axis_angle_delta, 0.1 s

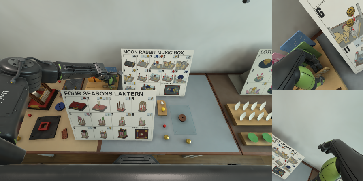R 529 -291 571, -1 0 -100, 100 0 -1, 96, tips 15 -12 123, 21 106 124, 4 106 125, -13 107 122, -28 104 102. L 578 170 44, -20 1 -98, -98 2 20, 17, tips 15 -31 125, 24 -63 125, 6 -63 125, -10 -40 66, -21 -39 59. Base. Head 0 55. Camera 96 -1 684, 57 0 -82, 0 -100 0

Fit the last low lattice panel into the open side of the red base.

right position: 0.0 0.0 0.0; thumb: 0.0 0.0 0.0; index: 0.0 0.0 0.0; middle: 0.0 0.0 0.0; ring: 0.0 0.0 0.0
left position: 0.1 0.0 0.1; gripper: 0.7; thumb: 0.0 -0.6 0.0; index: 0.0 0.4 0.0; middle: 0.0 0.5 0.0; little: 0.0 0.0 0.0
base: 0.0 0.0 0.0
head: -0.2 -0.1
